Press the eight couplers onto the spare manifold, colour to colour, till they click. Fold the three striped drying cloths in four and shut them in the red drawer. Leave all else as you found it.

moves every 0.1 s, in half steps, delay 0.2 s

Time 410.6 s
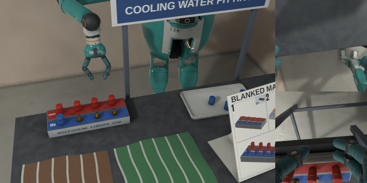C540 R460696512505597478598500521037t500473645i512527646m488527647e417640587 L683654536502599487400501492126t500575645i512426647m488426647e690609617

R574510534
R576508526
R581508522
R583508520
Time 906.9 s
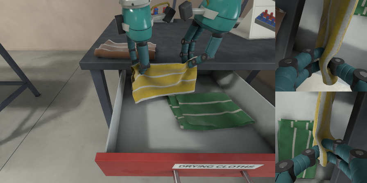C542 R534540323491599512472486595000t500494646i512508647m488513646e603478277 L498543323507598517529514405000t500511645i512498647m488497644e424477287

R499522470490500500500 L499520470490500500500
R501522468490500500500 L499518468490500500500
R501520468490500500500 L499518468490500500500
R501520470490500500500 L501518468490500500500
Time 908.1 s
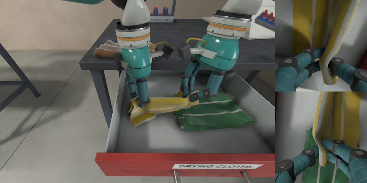C542 R534555304491599490472507596000t500494646i512508647m488513646e603486274 L498557303507600495529493405000t500511645i512498647m488497644e424487285

R501530472488500500500 L499526472488500500500
R500528476488500500500 L500524474488500500500
R500528476488500500500 L500524474488500500500
R498528474488500500500 L500524474488500500500
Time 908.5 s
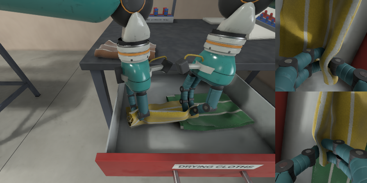C542 R533561298491598482472515595000t500494646i512508647m488513646e603490273 L498563297507599486529485405000t500511645i512498647m488497644e424491283

R498528474488500500500 L498524476490500500500
R500528476490500500500 L498524478490500500500
R500522482494500500500 L500520482492500500500
R500516488496500500500 L500516486494500500500
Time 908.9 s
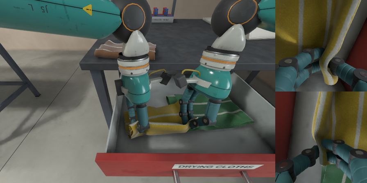C542 R533568292491596473472523593000t500494646i512508647m488513646e602494272 L498568292507597478529477407000t500511645i512498647m488497644e424495282

R500510492
R500504496498500500500
L500500500
hold
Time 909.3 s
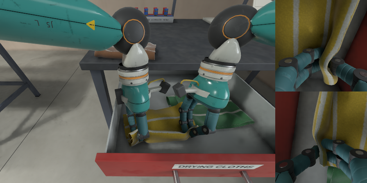C542 R533571289491595471472526593000t500494646i512508647m488513646e601495271 L498571289507597475529474408000t500511645i512498647m488497644e425496281

hold
R500498502t500526484i500478489m500482492 L500498500t500475486i500520488m500513493
R500496502t500508493i500493495m500494497 L500496500t500490494i500503495m500499498
R500494500t500487499i500511499m500508500 L498494500t500509499i500483499m500483502
Rt500480500i500517500m500513501 Lt500516501i500477500m500478503
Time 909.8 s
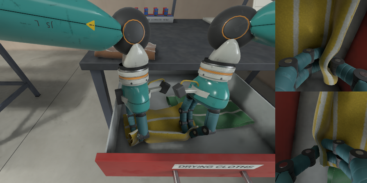C542 R533570289491595470472526592000t500493646i512508647m488513646e601495271 L498571289507597475529474408000t500512645i512498647m488497644e425496281

R500498500t500478501i500520500m500515501 L500498500t500519502i500475501m500477503
Rt500487501i500512501m500509501 Lt500512501i500485501m500487501
Rt500496500i500505500 Lt500504500i500494500m500495500
hold
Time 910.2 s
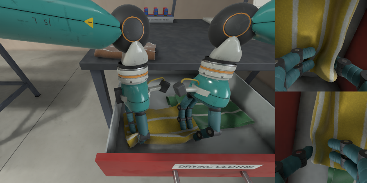C542 R533570289491595470472526592033t500474646i512524647m488524646e601495271 L497570289507597475529474408033t500526646i512476647m488476647e424496281

Ri500499500 Lt500499500i500501500m500501500
Lt500497499i500503499m500503499
R498500500 Lt500493498i500506499m500506499
Lt500490497i500508498m500508498
Lt500493499i500505499m500505499
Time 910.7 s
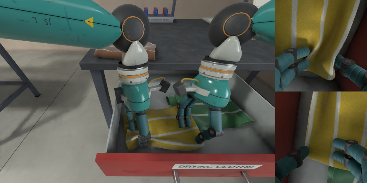C542 R533570289491595470472526592036t500473646i512526647m488526647e601495271 L497570289507597475529474408033t500526645i512475646m488476646e424496281

Lt500497500
Lt500501501i500500501m500500501
hold
R500494500 L500494502t500502501
R502484500502500502500 L500484502502500502500
R502472504506498502500 L498472504506500502500
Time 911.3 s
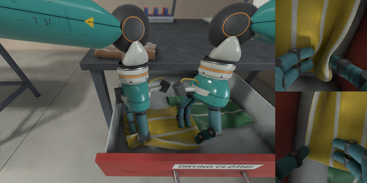C542 R533570289491595470472526592036t500473646i512526647m488526647e601495271 L497570289507597475529474408023t500520644i512480646m488480646e424496281

R502462506508498502500 L498460506508500500500t500505501i500495501m500495501
R504456508508500500500 L498452508510500500500t500506501i500494501m500494501
R498512498498500500500 L500512498498500500500
Lm500497500
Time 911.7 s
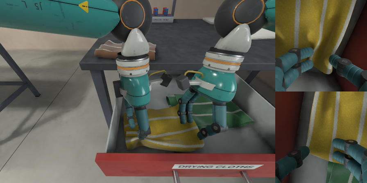C542 R533563290490596475471521593036t500473646i512526647m488526647e604491271 L497563290507598480529478407028t500523645i512478646m488478647e422491283

Li500499500
hold
hold
R496492508502500500500t500497500i500503500m500503500 L494494508502500500500t500503500i500497500m500497500
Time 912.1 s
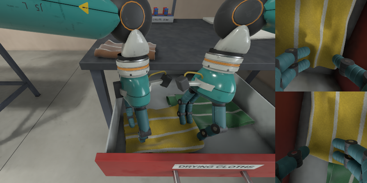C542 R533565290490596473471523593036t500473645i512526647m488526647e603493271 L497565290506597478529477407035t500527645i512474647m488474647e423493282

R490480522504500500500 L490480522504500500500
R483466536506500498500 L483466536506500500500t500503500
R479460542508502498500 L477460542508500500500
R477456546510502500500 L473456548510500500500
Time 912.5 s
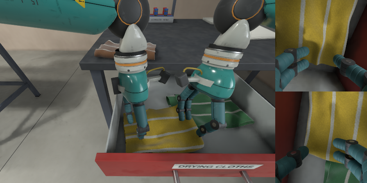C542 R532563293490596475471521593041t500470646i512528647m488528647e601491273 L496563293506598480529479407040t500529646i512472647m488472647e422490283

R477456546510500500500 L475456548510502500500
R477454546510500500500 L475454548510502500500
R477456548510502500500 L475456548510500500500
R477456548510502500500 L475456548510500500500
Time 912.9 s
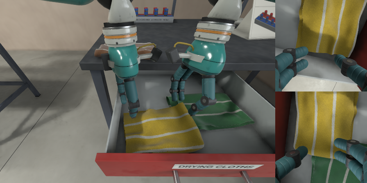C542 R527553303490598482472515595042t500470646i512529647m488529647e597487278 L490553303506599487528486405042t500530646i512471647m488471647e417483284

R477456548510500498500 L475454548510500498500
R477456546510500498500 L475454548510502498500
R475456546510500500500 L473456550510502500500
R477456546510502500500 L475456548510500500500
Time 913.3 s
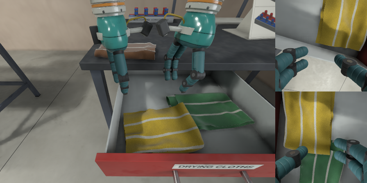C542 R522544314491599489472508596042t500470646i512529647m488529647e591482282 L485543314507600494528492404042t500530646i512471647m488471647e413476284

R477456546510502500500 L475456548510500500500
R477458548510500500500 L475458548510500500500
R475464550510500500500e466470517 L475462550510500500500
R473474552 L473474554506502500500
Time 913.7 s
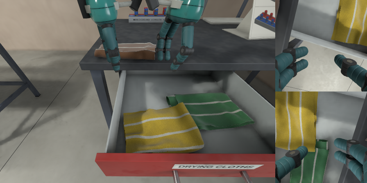C542 R517534324490599497473501596042t500470646i512529647m488529647e584476286 L479534324507600501527499404042t500530646i512471647m488471647e411471284

R471484555504502500500 L473484558
R471494559 L473494562502502500500
R469500561 L471502563
R469504559500502500500 L469504563
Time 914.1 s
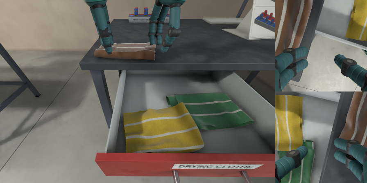C542 R511529336491600500474497597042t500470646i512529647m488529647e573473290 L473528336507600505527503404042t500530646i512471647m488471647e413468285

R469504557 L471504561
R475504548 L477504552
R481504536 L483502538502502500500
R492502520 L492500518
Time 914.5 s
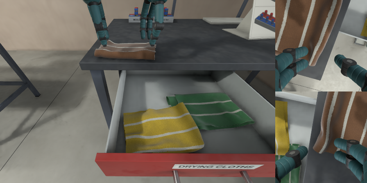C542 R505529349491600500475498597042t500470646i512529647m488529647e556471291 L467529350507600505526503404042t500530646i512471647m488471647e419468287

L498500504
hold
hold
hold
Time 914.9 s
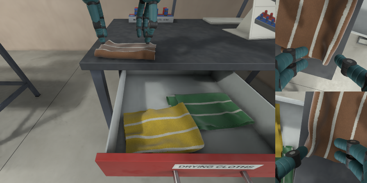C542 R503530352491600501475497597042t500470646i512529647m488529647e552470291 L465529353507600505525504403042t500530646i512471647m488471647e420468287

hold
R502508496 L502508498
R504518492 L504518494500500498500
R508528490 L504530490
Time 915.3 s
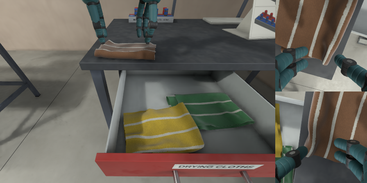C542 R503530352491600501475497597042t500470646i512529647m488529647e552471291 L465530353507600506526504403042t500530646i512471647m488471647e420469287

R508536488 L504534490
R508540490500502500500 L504538490
R504540492 L504540492
R502534496 L502534498
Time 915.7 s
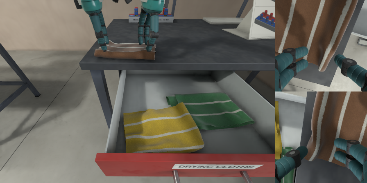C542 R505538350491600501475497597042t500470646i512529647m488529647e556476291 L466537351508600506525503403042t500530646i512471647m488471647e419473287

R500526498 L500524500
R500514500 L498514500
hold
hold
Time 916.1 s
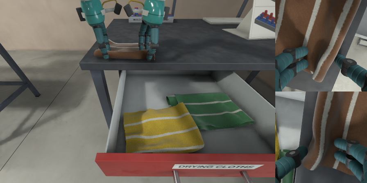C542 R505543349491600501476497597042t500470646i512529647m488529647e556478290 L466542351508600506525504403041t500530646i512471647m488472646e419475286

Lm500499500
hold
hold
Lm500498501
hold
R500502500 L500502500
hold
R500504500 L500504500
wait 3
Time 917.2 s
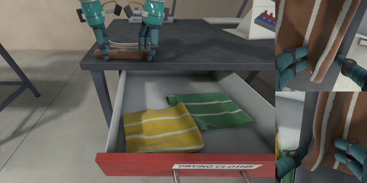C542 R505543349491600501476496597042t500470646i512529647m488529646e556479290 L466542351508600506525504403042t500530646i512471647m488471646e419475286

hold
Rt500505500i500495500m500496501 Lt500495500i500506500m500504501
Rm500496500 Lm500505500
Rt500505500i500495500m500495500 Lt500495500i500506500
R500504500t500505500i500495500m500495500 Lt500495500i500506500m500505500
R500504500t500505500i500495500 Lt500495500i500506500m500505500
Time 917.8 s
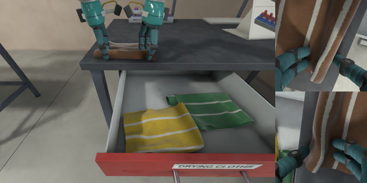C542 R505543349491600502476496597034t500474646i512524647m488527646e556479290 L466542351508600506525504403033t500526646i512476647m488474646e419475286

Rt500505500i500495500m500496500 Lt500495500i500506500
Rt500505500i500495500m500496500 Lt500495500i500506499m500504500
Rt500505500i500495500m500496500 L500504500t500495500i500506500m500504501
Rt500505500i500495500m500496500 Lt500495500i500506500
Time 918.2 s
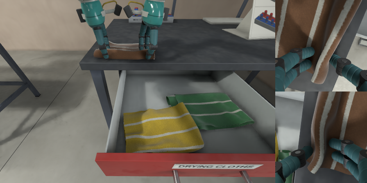C542 R505543350491600502476496597025t500480646i512519647m488524646e556479290 L466542351508600506525504403022t500520646i512483647m488478646e419475286

Rt500505500i500495500m500496501 Lt500495500i500505500m500504500
Rt500505500i500494500 L500506498t500495500i500506500m500505500
Rt500506500i500494500m500495500 Lt500495500i500506500m500505500
Rt500506500i500494500m500494500 Lt500495500i500506500m500505500
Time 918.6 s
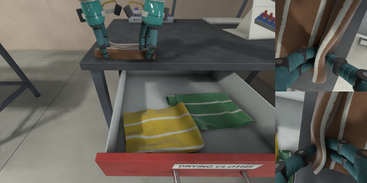C542 R505543350491600502476496597016t500484646i512514647m488522647e556479290 L466542351508600506525504403012t500515646i512489647m488481646e419475286

Rt500506500i500494500 L500504500t500494499i500506499m500505500
Rt500507499i500493499m500494500 Lt500494499i500506499
Rt500508499i500492499m500494500 Lt500498499i500507499m500505500
Rt500503499i500492499m500497500 Lm500505500
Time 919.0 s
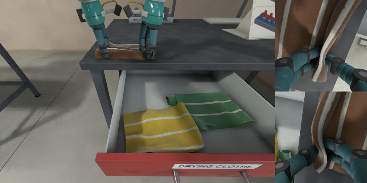C542 R505543350491600502476496597009t500489647i512509648m488519647e556479290 L466542351508600506525504403006t500512646i512493647m488484647e419475286

Rt500504498i500496498m500498499 Li500503499m500505500
Rt500508497i500493497m500494498 Lm500505500
Rt500511496i500491496m500492498 Lm500506500
Rt500511496 Lt500495498i500505498m500502499
L500506498t500492497i500508497m500504498
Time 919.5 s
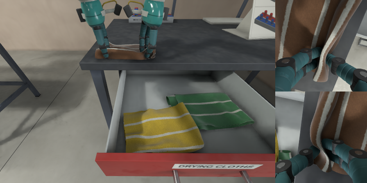C542 R505543350491600501476496597003t500491646i512507648m488517647e556479290 L466542351508600506525504403005t500514647i512494648m488488647e419475286

Rt500512495i500490496m500493498 Lt500488495i500511496m500507497
Rt500520490i500483492m500486495 Lt500480490i500517492m500514494
R502504500500500500500t500529482i500476487m500479490 Lt500471483i500524486m500520490
Rt500529481i500474486m500479490 Lt500471483i500524486
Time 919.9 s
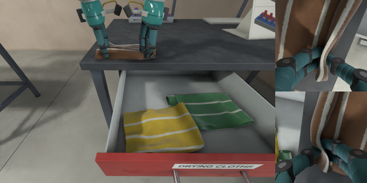C542 R505543349491600501476496597001t500492646i512507648m488514646e556479290 L467542351508600506525504403001t500512646i512496647m488491645e419475286

Rt500529481 Lt500471483m500517491
hold
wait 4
R502494502 L498494502
R502482504 L498482504498498500500
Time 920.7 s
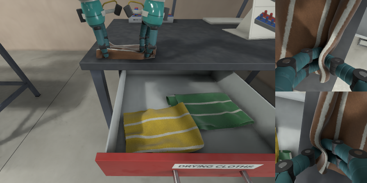C542 R505543349490600501476496597000t500493646i512507648m488512645e556479290 L467542350508600506525504403000t500511645i512496647m488493644e419475286

R500468506 L500468506i500524486
R500458506500498500500 L500458504
R500454504 L500454504
R500452504 L500452504
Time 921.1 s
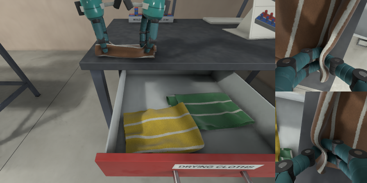C542 R505537350491600501475496597000t500493646i512507648m488512645e557475291 L467536351508600505526503404000t500510645i512496647m488493644e419472287

R500454504 L500454504
R500454504 L502454504
R500452502 L502454502
R502452500498500500500 L502452502
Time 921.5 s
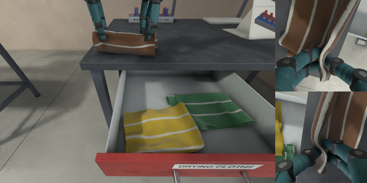C542 R505526351491600502475496597000t500493646i512507648m488512645e556470291 L467526352508600505526503404000t500510645i512496647m488493644e420467287

R502454496 L502454498
R504456494 L502454492
R506456490 L504456488
R506456486 L506456486
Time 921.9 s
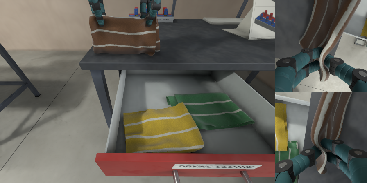C542 R505516351491600501475497597000t500493646i512507648m488512645e557465292 L467515352508600505526503404000t500510645i512496647m488493644e419461287

R508456484e520474500 L508458484
R510458484 L508458484
R514466482500500498500 L514464482
R520476478 L520476478
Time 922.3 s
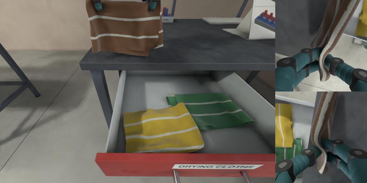C542 R507506348491600501475497597000t500493646i512507648m488512645e561460292 L469505348508600505527503404000t500510645i512496647m488493644e418456287

R528486475 L527486472500500502500
R535494473 L533492471
R537496471498498500500 L537496469
R537498471 L537498469498500500500
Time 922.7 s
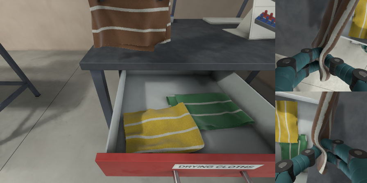C542 R513502342491600501475497597000t500493646i512507648m488512645e570460291 L475501343507600506527504404000t500510645i512496647m488493644e418454287

R537498471500498500500 L535498469498498500500
R539498471 L537500469
R539498471 L537500469
R541502473 L539500473
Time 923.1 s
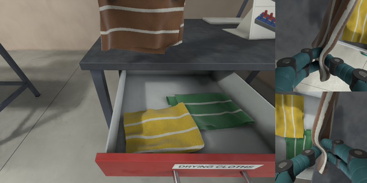C542 R521502336491600501474496596000t500493646i512507648m488512645e581461288 L482501336507600505527503404000t500510645i512496647m488493644e420454287

R542504479500498500500 L540502477
R542506483e544500481 L542506481500498500500
R544510487e542498481 L542510485502498500500
R546510489502500500500 L544510487
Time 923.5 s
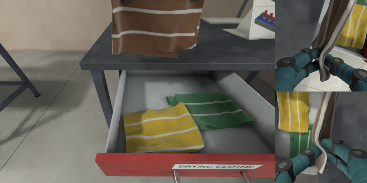C542 R529502331491600501473496596000t500493646i512507648m488512645e591462284 L491502331507600505528503404000t500510645i512496647m488493644e424454288

R546510489 L544512487502500500500
R546510489502498500500 L544510487
R546512489 L544512487502500500500
R546512489502500498500 L546510489502498500500
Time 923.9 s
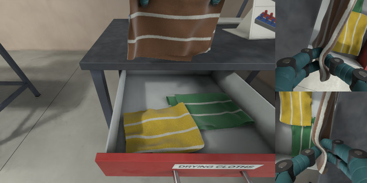C542 R539504328491600503472495596000t500493646i512507648m488512645e601462279 L501504328507599507528505404000t500510645i512496647m488493644e431455289

R546510489 L546510489502498500500
R546510489502500500500 L544510487502500500500
R544512489502498500500 L544512487504500500500
R544512489502498500500 L544512489
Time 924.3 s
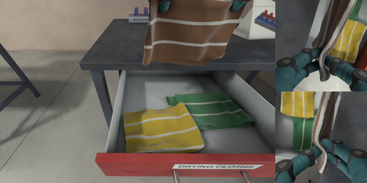C542 R549507325491600504472493596000t500493646i512507648m488512645e609463274 L511506325507599509529506404000t500510645i512496647m488493644e439455290

R542518493 L540518491
R538522495502500500500 L536524493502500498500
R534530499504500500500 L532532497504500498500
R530536501 L528536499504500500500
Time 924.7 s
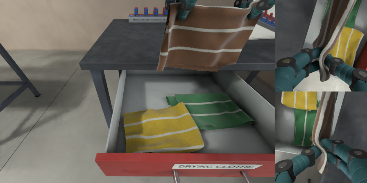C542 R558511324491599506472492596000t500493646i512507648m488512645e615464268 L520510323508599510529508405000t500510645i512496647m488493644e446457290

R528540501504500500500 L526540500504500500500
R526540500 L526540500
R526540500504500498500 L526540500504500500500
R526540500 L524538500504500500500
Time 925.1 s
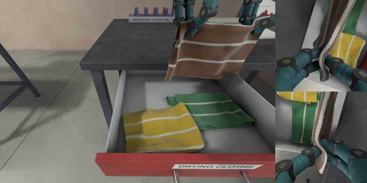C542 R564519324491599508472489595000t500493646i512507648m488512645e619467263 L526518323508599513529510405000t500510645i512496647m488493644e452461289

R520532500502500500500 L520532500
R514522502502500500500 L514524500502500500500
R508512500502500500500 L508512500
hold
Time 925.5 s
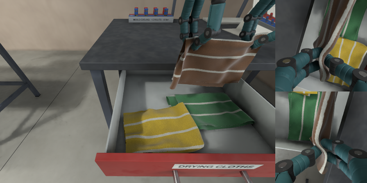C542 R569526324491599510471488595000t500493646i512507648m488512645e621470260 L531525323507599515529512405000t500510645i512496647m488493644e456465288

hold
hold
hold
hold
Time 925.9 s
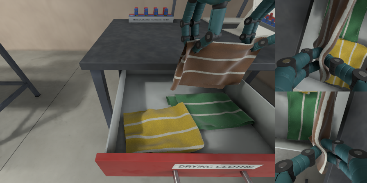C542 R569526324491599511471487595000t500493646i512507648m488512645e622470260 L531526323507599515529513405000t500510645i512496647m488493644e457465288

hold
hold
hold
hold
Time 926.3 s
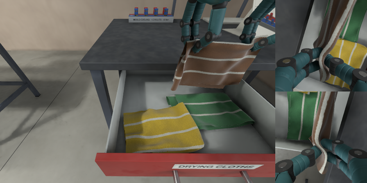C542 R569526324491599511471487595000t500493646i512507648m488512645e622470260 L531526323508599515529513405000t500510645i512496647m488493644e457465288

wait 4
R502508502 L500508500
R502518502 L500518500
R500528502 L500528502
R500534504 L502534502502498500500
R500538504e498510500 L502538502
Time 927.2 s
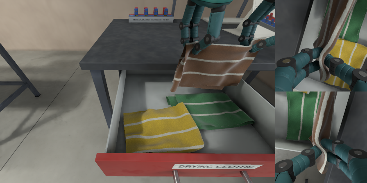C542 R569529324491599511471487595000t500493646i512507648m488512645e622472260 L531528324507599515529513405000t500510645i512496647m488493644e457467288

R500536502 L500536500
R500532498 L500532496
R500532490498500500500 L500532490498500498500
R500526482496502500500 L500524482494500500500
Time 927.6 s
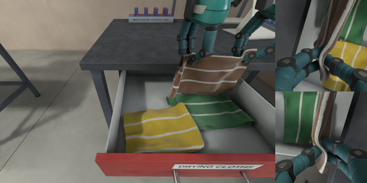C542 R569537325491599511471487595000t500493646i512507648m488512645e621474260 L531536324507598516530513405000t500510645i512496647m488493644e458471287

R498520476494500500500 L498518476494500500500
R501518470494500500500 L499518470494500500500
R501520468492500500500 L499518468492500500500
R501520470492500500500 L499518468492500500500
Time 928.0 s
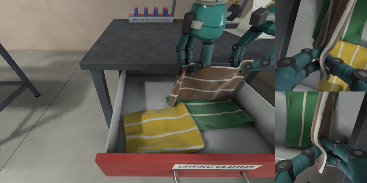C542 R569542320491599507471490595000t500493646i512507648m488512645e622476258 L531541320508599513530510405000t500510645i512496647m488493644e457474287

R499522470492500500500 L499520470492500500500
R499522470490500502500 L499520472490500500500
R499522472490500502500 L501520472488500502500
R501524472490500500500 L501522472490502502500
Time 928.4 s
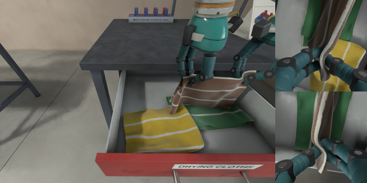C542 R569547313491600502472496596000t500493646i512507648m488512645e623478257 L531546313508599507530504405000t500510645i512496647m488493644e456477287

R501526472490500500500 L499524470490502500500m500516492
R498524474490500500500 L499524472490500500500
R498524474490500500500 L498524474490500500500
R500526474490500500500 L500524474490500500500
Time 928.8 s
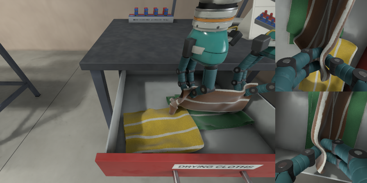C542 R569552307491599494472503596000t500493646i512507648m488512645e623480256 L531551306507600499529497404000t500510645i512496647m488493644e456481286

R500528476490500500500 L500526476490500500500
R500528478490500500500 L498526478490500500500
R498530478490500502500 L498528478490500500500
R498530478490500502500 L500526478490500500500
